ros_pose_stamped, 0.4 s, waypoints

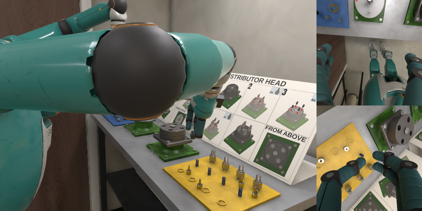R 499 -234 138, 17 50 -85, 43 74 52, 12, tips 0 -15 145, 12 14 146, -12 14 146. L 432 173 274, 0 0 -100, 0 -100 0, 126, tips 0 75 145, 12 -74 147, -12 -74 147. Base. Camera 109 -726 355, 48 85 -23, 87 -49 2
right_pose: {position: {x: 0.4989, y: -0.2339, z: 0.1378}, orientation: {x: 0.239, y: 0.932, z: 0.272, w: 0.019}}
right_gripper: {position: 0.0117}
right_thumb: {thumb_x: 0.0000, thumb_y: -0.0149, thumb_z: 0.1454}
right_index: {index_x: 0.0115, index_y: 0.0139, index_z: 0.1462}
right_middle: {middle_x: -0.0115, middle_y: 0.0139, middle_z: 0.1462}
left_pose: {position: {x: 0.4318, y: 0.1727, z: 0.2743}, orientation: {x: -1.000, y: -0.001, z: 0.000, w: 0.002}}
left_gripper: {position: 0.1261}
left_thumb: {thumb_x: 0.0000, thumb_y: 0.0751, thumb_z: 0.1454}
left_index: {index_x: 0.0115, index_y: -0.0741, index_z: 0.1465}
left_middle: {middle_x: -0.0115, middle_y: -0.0741, middle_z: 0.1465}
base: {forward: 0.0000, left: 0.0000, turn_left: 0.000}

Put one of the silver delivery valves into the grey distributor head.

right_pose: {position: {x: 0.4943, y: -0.2264, z: 0.1329}, orientation: {x: 0.152, y: 0.975, z: 0.160, w: 0.006}}
right_gripper: {position: 0.0120}
right_thumb: {thumb_x: 0.0000, thumb_y: -0.0153, thumb_z: 0.1451}
right_index: {index_x: 0.0115, index_y: 0.0142, index_z: 0.1463}
right_middle: {middle_x: -0.0115, middle_y: 0.0142, middle_z: 0.1463}
left_pose: {position: {x: 0.4318, y: 0.1727, z: 0.2748}, orientation: {x: -1.000, y: -0.001, z: 0.000, w: 0.001}}
base: {forward: 0.0001, left: 0.0000, turn_left: 0.000}
